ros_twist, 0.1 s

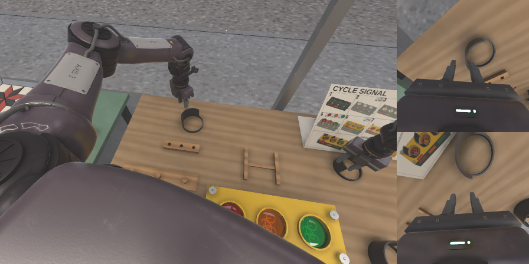R 604 -353 112, 0 0 -100, -36 -93 0, 34. L 579 360 110, 0 0 -100, -35 -94 0, 34. Base. Camera 119 32 744, 47 25 -85, 47 -88 0

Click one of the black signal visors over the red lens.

right_twist: {linear: {x: -0.151, y: -0.103, z: -0.008}, angular: {x: 0.00, y: 0.00, z: 0.00}}
right_gripper: {position: 0.034}
left_twist: {linear: {x: -0.002, y: -0.026, z: -0.150}, angular: {x: 0.00, y: 0.00, z: 0.00}}
left_gripper: {position: 0.034}
cmd_vel: {linear: {x: 0.000, y: 0.000}, angular: {z: 0.00}}
